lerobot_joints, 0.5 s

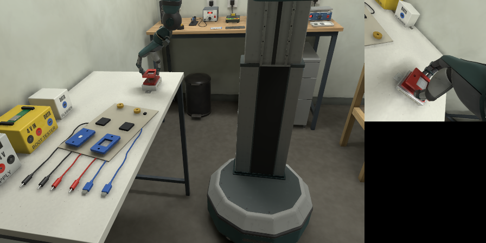R joints 88 66 108 -31 0, 90 -510 918, 0 0 -100, 2 -100 0, 47, tips 15 15 124, 22 76 125, 4 77 125. Torso joints 892. Base. Camera 1100 -109 1334, -82 -22 -53, -22 97 -7
{"j1.pos": 88.3, "j2.pos": 66.5, "j3.pos": 108.0, "j4.pos": -31.2, "j5.pos": 0.3, "grip.pos": 48, "thumb_x.pos": 15.0, "thumb_y.pos": 15.0, "thumb_z.pos": 124.3, "index_x.pos": 21.5, "index_y.pos": 76.2, "index_z.pos": 125.2, "middle_x.pos": 3.8, "middle_y.pos": 76.9, "middle_z.pos": 125.5, "t1.pos": 891.6, "forward.pos": 0.0, "left.pos": 0.0, "turn_left.pos": 0.0}

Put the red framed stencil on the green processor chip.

{"j1.pos": 88.3, "j2.pos": 68.2, "j3.pos": 106.6, "j4.pos": -31.6, "j5.pos": 0.4, "grip.pos": 33, "thumb_x.pos": 16.3, "thumb_y.pos": 36.1, "thumb_z.pos": 120.3, "index_x.pos": 21.1, "index_y.pos": 62.7, "index_z.pos": 122.5, "middle_x.pos": 3.9, "middle_y.pos": 69.2, "middle_z.pos": 123.7, "t1.pos": 891.6, "forward.pos": 0.1, "left.pos": 0.0, "turn_left.pos": 0.0}
